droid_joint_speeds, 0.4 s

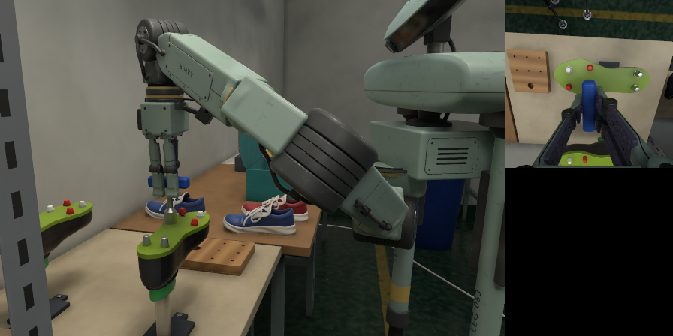R joints -56 114 59 100 59 113 141, 632 -9 246, 0 0 -100, 32 95 0, 16. Torso joints 576. Camera 568 680 420, -12 -97 -21, -99 12 0

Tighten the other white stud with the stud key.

[-0.08, 0.16, 0.07, -0.02, -0.10, -0.12, -0.60, 1.00, 0.002]
